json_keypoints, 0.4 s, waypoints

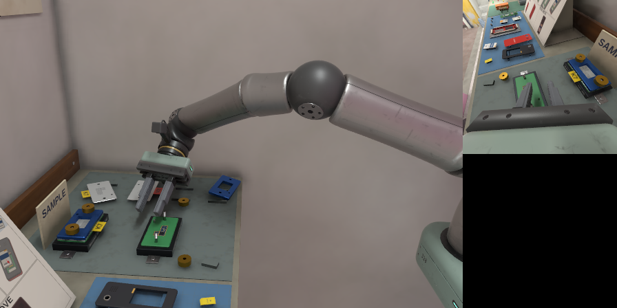R 707 -57 923, 21 79 -57, 97 -26 0, 31. Base. Camera 523 627 1337, 2 -92 -38, -100 -4 4
{"arm": {"points": [681.1, -151.6, 991.3, 681.9, -50.0, 922.5, 731.2, -63.1, 922.6]}, "base": [0.0, 0.0, 0.000]}

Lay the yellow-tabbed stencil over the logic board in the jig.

{"arm": {"points": [658.7, -157.0, 979.5, 706.4, -52.8, 921.9, 767.5, -120.2, 922.3]}}
